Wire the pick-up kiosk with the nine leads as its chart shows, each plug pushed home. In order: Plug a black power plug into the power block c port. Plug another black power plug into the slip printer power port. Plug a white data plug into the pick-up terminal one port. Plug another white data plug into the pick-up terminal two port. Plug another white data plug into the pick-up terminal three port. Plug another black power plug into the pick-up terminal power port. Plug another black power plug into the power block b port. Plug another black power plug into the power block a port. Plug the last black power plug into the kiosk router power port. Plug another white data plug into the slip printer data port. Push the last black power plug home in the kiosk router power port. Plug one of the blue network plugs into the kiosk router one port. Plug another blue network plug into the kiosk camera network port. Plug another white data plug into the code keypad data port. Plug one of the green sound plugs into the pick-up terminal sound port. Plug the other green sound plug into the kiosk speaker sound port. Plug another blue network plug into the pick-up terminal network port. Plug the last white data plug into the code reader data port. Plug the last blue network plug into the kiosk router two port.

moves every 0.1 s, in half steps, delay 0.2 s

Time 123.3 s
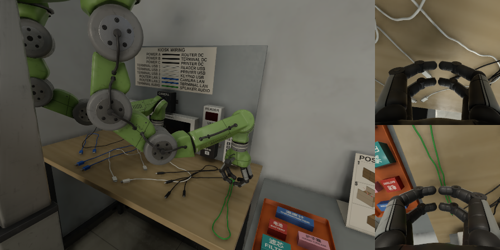C516 R555603411503600504422500563003t519491631i518510630m482509631r482491630e483553380 L468605468497600496589501455003t519510630i518491630m482490631r482510631e402545433

L535504449500592498500t500506500
L543506447500588500500
L544514449500568500500
L541524454500544498500
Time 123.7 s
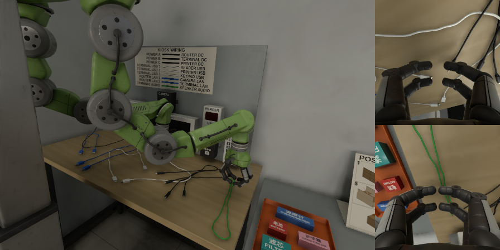C516 R555603411503600504422500563003t519491631i518510630m482509631r482491630e483553380 L476606457495600498543501410020t519518630i518482630m482482631r482518631e407542430

L524530470500522498500
L509528486
L500518498
hold
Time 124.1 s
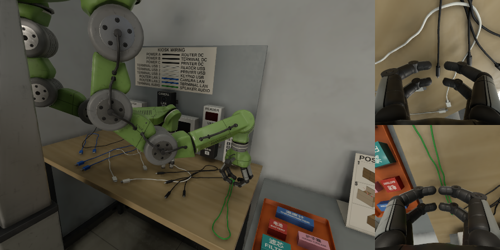C516 R555603411503600504422500563003t519491631i518510630m482509631r482491630e483553380 L483613450494600499522501403021t519518630i518482630m482481631r482518631e412542429

hold
hold
L496512499
L496524499
